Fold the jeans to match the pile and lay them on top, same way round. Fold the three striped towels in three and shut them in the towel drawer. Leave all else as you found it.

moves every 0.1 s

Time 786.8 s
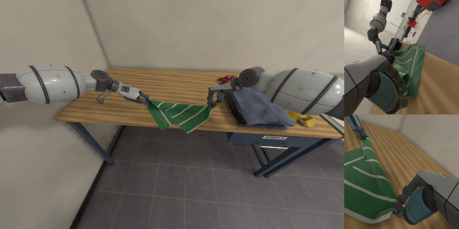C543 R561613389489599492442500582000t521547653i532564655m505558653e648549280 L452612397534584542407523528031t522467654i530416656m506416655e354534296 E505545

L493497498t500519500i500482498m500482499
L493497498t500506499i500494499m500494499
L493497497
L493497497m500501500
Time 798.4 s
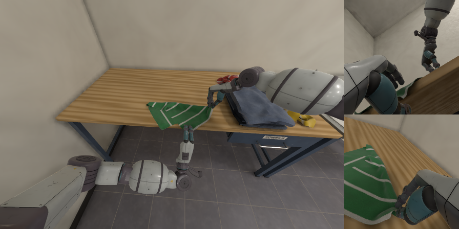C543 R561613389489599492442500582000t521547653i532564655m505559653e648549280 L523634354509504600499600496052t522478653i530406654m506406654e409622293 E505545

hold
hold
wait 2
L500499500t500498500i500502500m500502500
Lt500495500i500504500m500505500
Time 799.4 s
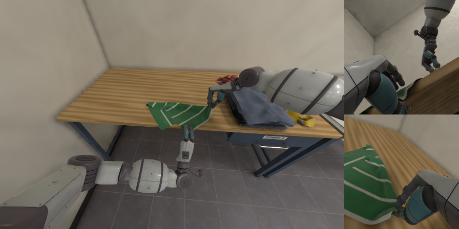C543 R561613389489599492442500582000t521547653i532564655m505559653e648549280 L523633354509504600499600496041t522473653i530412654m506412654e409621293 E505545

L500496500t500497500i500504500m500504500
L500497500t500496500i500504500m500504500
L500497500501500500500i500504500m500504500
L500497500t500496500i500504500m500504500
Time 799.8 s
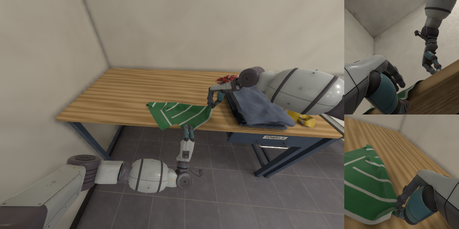C543 R561613389489599492442500582000t521547653i532564655m505559653e648549280 L523631354509504600499600496033t522470653i530416654m506417654e408621294 E505545

L500497500t499496500i500504500m500504500e500497503
L500496500t499496500i500504500m500504500e500497503
L500496500t500496500i500504500m500504500e500498502
L499497500t500496500i500504500m500504500
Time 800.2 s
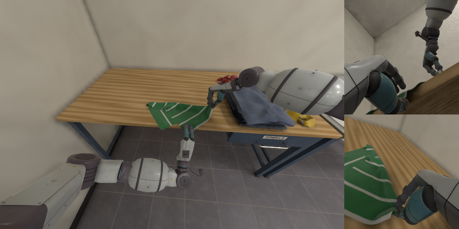C543 R561613389489599492442500582000t521547653i532564655m505559653e648549280 L523630354509503600499600497024t521465653i530421654m506422654e408620295 E505545

L499497500t500496500i500504500m500504500
L500496500t500496500i500504500m500505500
Lt500496500i500504500m500505500
L500498500t500496500i500504500m500505500
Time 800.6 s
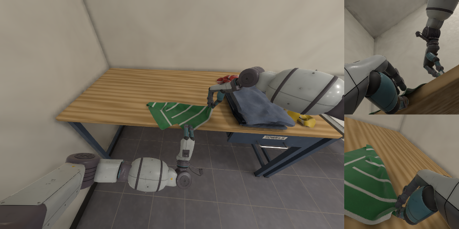C543 R561613389489599492442500582000t521547653i532564655m505559653e648549280 L523628354509503600499600497012t522460653i530427654m506428654e408619295 E505545

Lt500496500i500504500m500505500
Lt500496500i500504500m500505500
Lt500496500i500505500m500505500
Lt500496500i500505500m500505500
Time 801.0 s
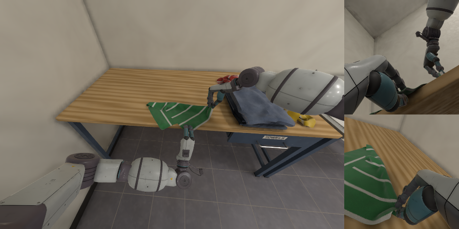C543 R561613389489599492442500582000t521547653i532564655m505559653e648549280 L523628354509503600499600497002t522455653i530431655m506434654e408619295 E505545

Lt500496500i500505500m500505500
Lt500495500i500505500m500504500
Lt500495500i500506499
Lt500493500
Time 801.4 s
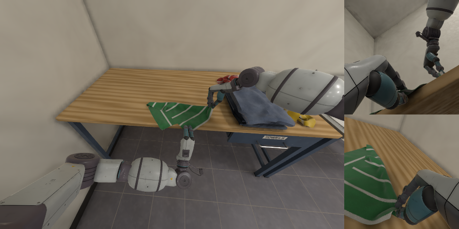C543 R561613389489599492442500582000t521547653i532564655m505559653e648549280 L523628354509503600499600497000t522454654i530435656m506438655e408619295 E505545

Lt500490497i499508497m500503498
Lt502479492i499516494m500507496
Lt503469487i498523491m501510495
Lt504466486i498524490m501510495
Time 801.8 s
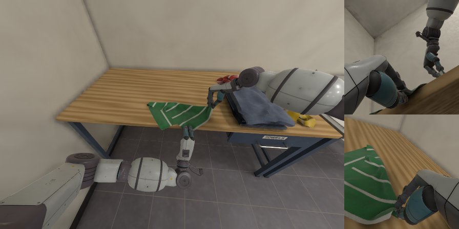C543 R561613389489599492442500582000t521547653i532564655m505559653e648549280 L523628354509503600499600497000t521453654i531436656m505440654e408619295 E505545

hold
hold
hold
hold
hold
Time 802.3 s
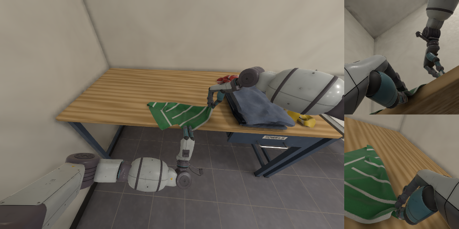C543 R561613389489599492442500582000t521547653i532564655m505559653e648549280 L523628354509503600499600497000t520453654i530436655m505441654e408619295 E505545

hold
R500497499 L500494501497499500500
R500494498500501501500 L499487502493499500500
R499490496499501502500 L498479502489500500500e489492504
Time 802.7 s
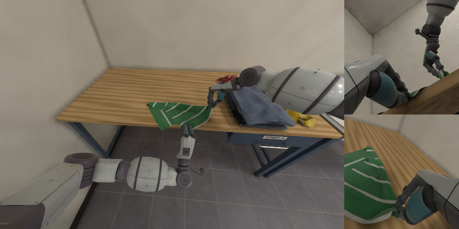C543 R561611389488599492443500582000t521547653i532564655m505559653e648549280 L522625355508510599499600490000t520453654i530436655m505441654e407619295 E505545

R497487494499501502500 L496474501487500501500e486488505
R496484492499502501500 L495470502486500501500e486487505
R496482491499502501500 L494469502485500501500e486488505
R496482490499501502500 L493469501486502500500e485486505
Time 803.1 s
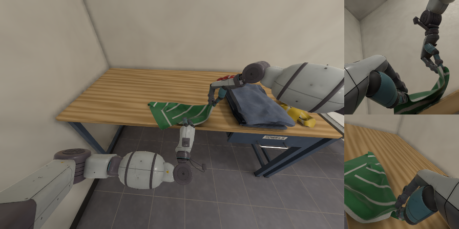C543 R559604385486599491445500583000t521547653i532564655m505559653e650546278 L520613355508531595498595469000t520453654i530436655m505441654e401614297 E505545

R496480490499501503500 L491468502487504498500e482483505
R494478488499502504500 L487467503487505497500e477479505
R492477486499502504500 L484467502487506497500e472476504
R491474484499502504500 L481466502488507496500e469473502
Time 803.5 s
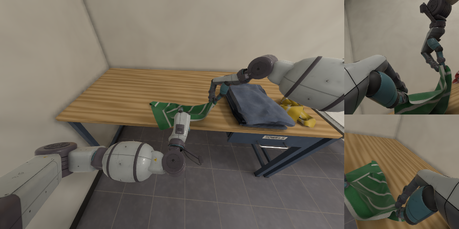C543 R556595380480598491447497585000t521547653i532564655m505559653e652544275 L515600356516548586499588452000t520453654i530436655m505441654e391605299 E505545

R490472483499502504500 L479466502488507496500e466470501
R489472482500502505500 L478466503488507496500e465467499
R489471482500502505500 L477465503488507496500e464464497
R489470481499502505500 L476465502488507496500e464461495
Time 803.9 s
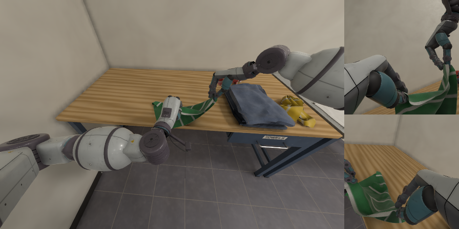C543 R551582372473596491450494587000t521547653i532564655m505559653e655540270 L506586357528561574498578437000t520453654i530436655m505441654e377592299 E505545

R489469481499502504500 L477465502487507496500e464459494
R490469482499502504500 L478465502487507496500e466457493
R491470483499502504500m502492496 L480465502488507496500e468457491
R492469485499502505500 L482465501489506496500e472460490
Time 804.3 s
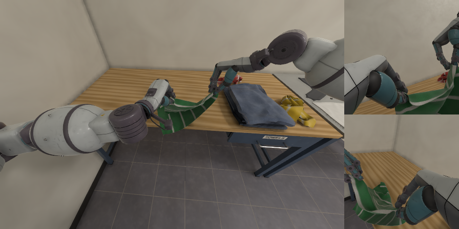C543 R547569365468594492454492588000t521547653i532564655m505559654e657536267 L498572357539571559495566425000t520453654i530436655m505441654e363574296 E505545

R493469486500502505500 L484465500490505496500e477463490
R495469486500502505500 L486465499491504496500e481467491
R495469486500502506500 L487465499493503495500e483471490
R495469487500502506500 L488465499494503495500
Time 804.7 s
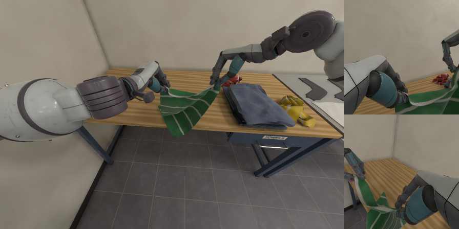C543 R544556359460591493457488590000t521547653i532564655m505559654e659533263 L492557356546574548495557418000t520453654i530436655m505441654e354560291 E505545

R495468487500502506500 L488465499494503496500
R495467488500503506500 L488465498494503496500
R496467488500503506500e504490491 L489465498494503496500
R496467488500502506500 L490464497494503496500e490475491
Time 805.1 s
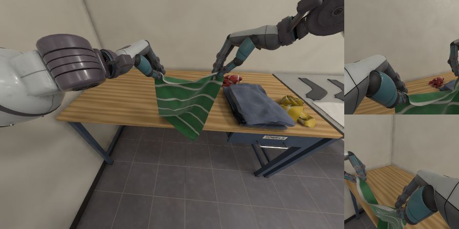C543 R542541354452588495462484591000t521547653i532564655m505559654e661530259 L488542354553575540494550413000t520453654i530436655m505441654e349550287 E505545

R496466488500502506500 L490464496494503496500
R497466489500502506500 L491463496494503495500
R497467489500502505500 L492465496494503495500
R497466489500503505500 L493464496495503496500
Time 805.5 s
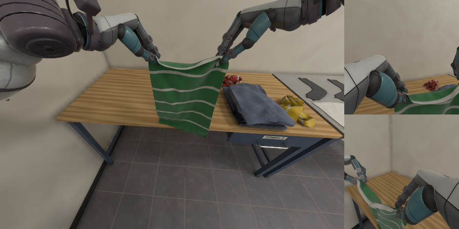C543 R540527349445584497467481592000t521547653i532564655m505559654e662527257 L484527352559574531494543410000t520453654i530436655m505441654e346542284 E505545

R497466490500503506500 L493465496495502496500
R499471492500502505500 L495471496495502497500e497486498
R499480494500501503500e501493496 L497478497496502498500
R500489497 L499489499498501499500
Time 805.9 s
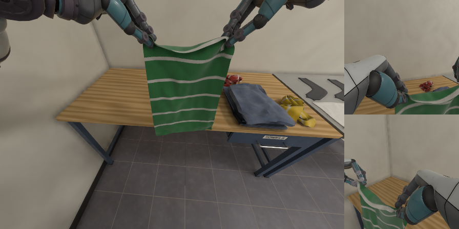C543 R539515346440580499471479593000t521547653i532564655m505559654e662523255 L483515350563574525493537407000t520453654i530436655m505441654e345536284 E505545

R500496500500500501500 L499496500
hold
hold
hold
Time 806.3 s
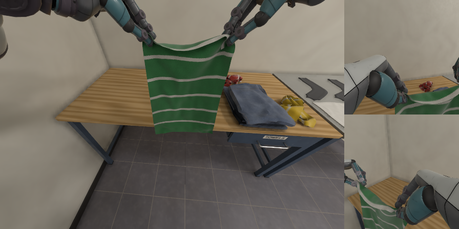C543 R539515346440580499471479593000t521547653i532564655m505559654e662523255 L482515350563574525493537407000t520453654i530436655m505441654e345536283 E505545

hold
hold
hold
hold
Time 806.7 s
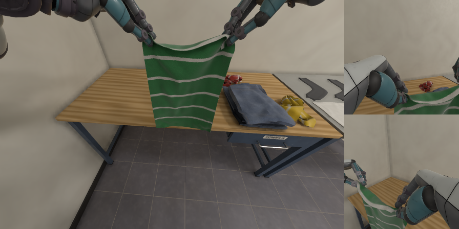C543 R539515346440580499471479593000t521547653i532564655m505559654e662523255 L482515350563574525493537407000t520453654i530436655m505441654e345536283 E505545

hold
hold
hold
hold
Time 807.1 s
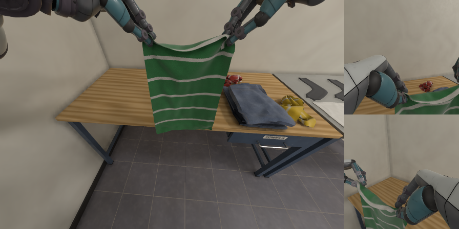C543 R539515346440580499471479593000t521547653i532564655m505559654e662523255 L482515350563574525493537407000t520453654i530436655m505441654e345536283 E505545

hold
hold
hold
hold
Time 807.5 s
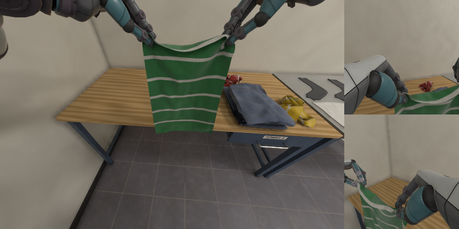C543 R539515346440580499471479593000t521547653i532564655m505559654e662523255 L482515350563574525493537407000t520453654i530436655m505441654e345536283 E505545

hold
hold
hold
hold
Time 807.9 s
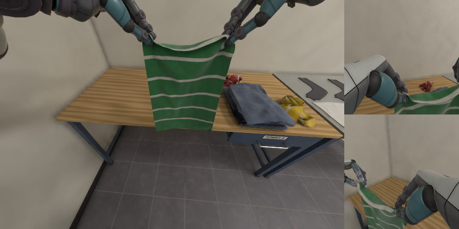C543 R539515346440580499471479593000t521547653i532564655m505559654e662523255 L482515350563574525493537407000t520453654i530436655m505441654e345536283 E505545

hold
R500507500 L500507500499500500500
R501516500501501499500 L499515500
R502525500502501498500 L499525501498500500500
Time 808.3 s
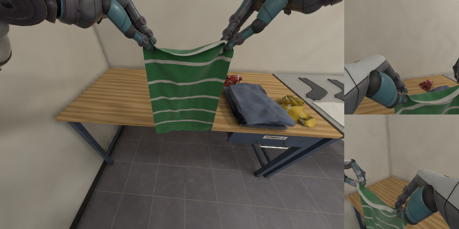C543 R539518346440580500471479593000t521547653i532564655m505559654e663524254 L482518350563574524493536407000t520453654i530436655m505441654e345537283 E505545

R502531500502502498500 L499531501497500501500
R502534500502502498500 L499534501497500501500
R502534500502502498500e504506489 L500533501497500501500
R502533501502501497500e503507492 L500533501497500501500
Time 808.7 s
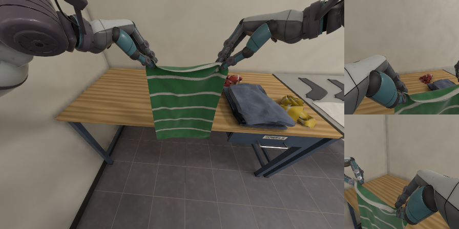C543 R541534346443582504473477593000t521547653i532564655m505559654e665528250 L482534351562576521492532406000t520453654i530436655m505441654e343542280 E505545

R502533500502501497500e503507492 L499533502497499501500
R502534501502502498500 L499533502497499501500
R502531501502502498500 L500532502497500501500
R503533501501501497500 L500533502497500501500
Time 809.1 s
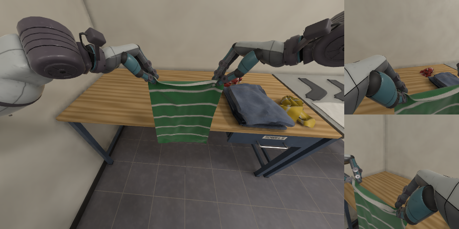C543 R542548347446584508474475593000t521547653i532564655m505559654e666532247 L482548352561577518493528404000t520453654i530436655m505441654e342546277 E505545

R502532501501501498500 L500532503497500501500
R502533503500501498500 L500533505497500502500e500507499
R501533506499501498500 L500534506498500502500
R501534509498501498500 L501533509498499502500
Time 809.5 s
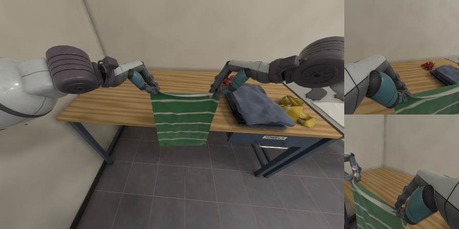C543 R542561348449585508474476594000t521547653i532564655m505559654e666536247 L482561353560579515492524403000t520453654i530436655m505441654e342550277 E505545

R501534511498500498500e498506507 L501534512497499502500
R501534514498500498500e497506510 L501534514
R501533516498500498500e496509512 L501533515498500501500
R501531516498501498500e495510513 L501530516498500502500
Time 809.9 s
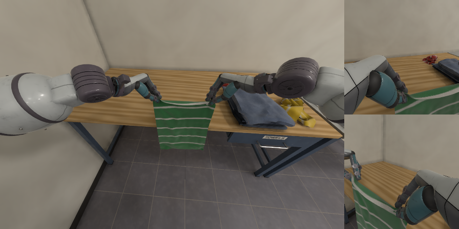C543 R543577354451587505473480594000t521547653i532564655m505559654e664540251 L482577359558581512492520402000t520453654i530436655m505441654e344556279 E505545

R501527518498501498500e494506515 L502527517498499502500
R501525518 L502526517498499502500
R501522519499500499500 L501522519
R502519521499501498500 L501519521499500501500
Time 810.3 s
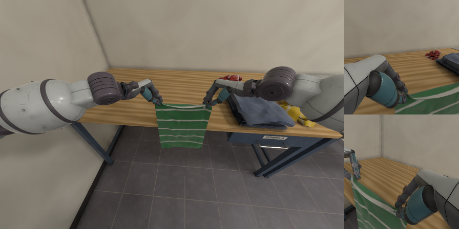C543 R543587362453588503474483595000t521547653i532564655m505559654e662543257 L483587367556582510492518402000t520453654i530436655m505441654e347560282 E505545

R502517524 L502517524499500501500e510505512
R502516527 L503516527499499502500e512505515
R503517530500500499500 L503516530e512506515
R503516532499500498500 L503516531499500502500
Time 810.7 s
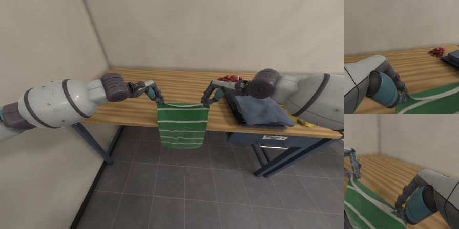C543 R544594374455589502474484595000t521547653i532564655m505559654e658545265 L484594379554584509492516402000t520453654i530436655m505441654e352563288 E505545

R503513534 L502513533
R502511534500501499500e487502522 L502511534500499501500
R503510534500501499500 L503511535500499501500
R504507534501501498500 L503508535500499502500
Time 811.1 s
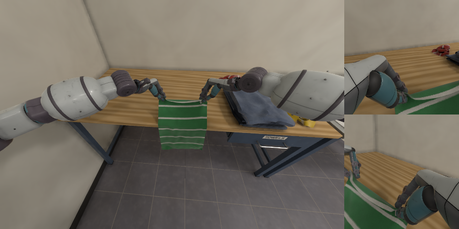C543 R545599389456590501474486595000t521547653i532564655m505559654e652547275 L485599394552585508492514401000t520453654i530436655m505441654e359566295 E505545

R504508534 L503507534
R503506533500500499500 L503505533e516500516
R503504533 L502505532
R503503533e485501519 L502503532
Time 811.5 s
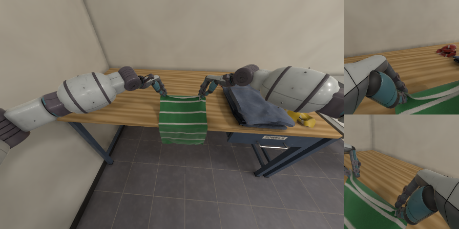C543 R546602403457590500473487595000t521547653i532564655m505559654e645549284 L486602408551585508492514401000t520453654i530436655m505441654e366566303 E505545

R503504532 L502504532
R503503533 L502504533i498523490
R503503533 L503503533
R503503533 L503503533e519497516
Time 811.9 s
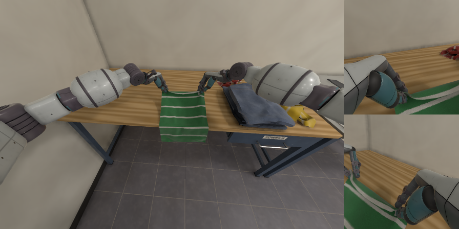C543 R547603417457590500473487595000t521547653i532564655m505559654e637551292 L488603421551585508492514401000t520453654i530436655m505441654e374567309 E505545

R503503533 L502502534
R503502534e478503520 L502502534
R503503534e477502519 L503502534500500500500
R503501534 L502501534
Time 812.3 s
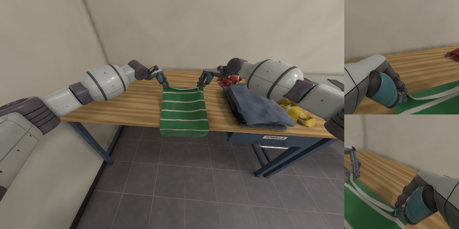C543 R549604431457590500473487595000t521547653i532564655m505559654e628553301 L489604436551585507492513401000t520453654i530436655m505441654e383566316 E505545

R503501533 L502501533
R503501527 L502501527
R502500520 L502499520
R501499510 L501498510
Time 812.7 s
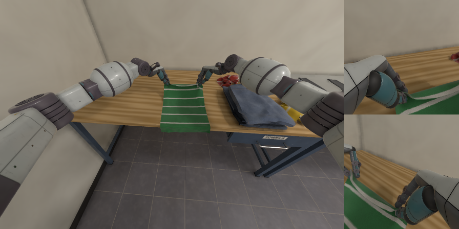C543 R549604441457590500473487595000t521547653i532564655m505559654e617555308 L490604446551585507492513401000t520453654i530436655m505441654e392565321 E505545

hold
hold
hold
hold
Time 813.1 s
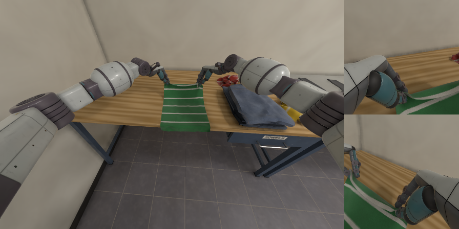C543 R549604442457590501474486595000t521547653i532564655m505559654e617555309 L490604447551586508492514401000t520453654i530436655m505441654e393565322 E505545

hold
hold
hold
hold
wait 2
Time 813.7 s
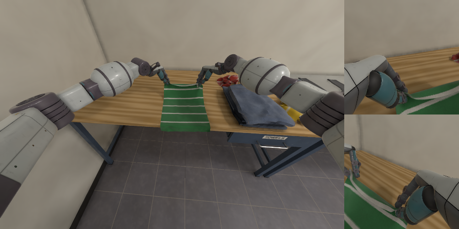C543 R549604442457590501474486595000t521547653i532564655m505559654e617555309 L490604446551586508492514401000t520453654i530436655m505441654e393566322 E505545

hold
hold
hold
hold
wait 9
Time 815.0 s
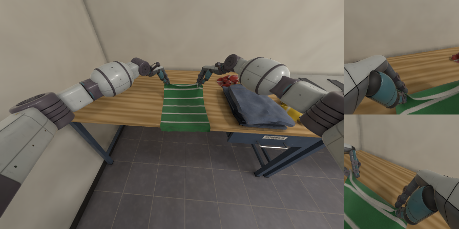C543 R549604442457590501474486595000t521547653i532564655m505559654e617555309 L490604446551586508492514401000t520453654i530436655m505441654e393566322 E505545

hold
hold
hold
hold
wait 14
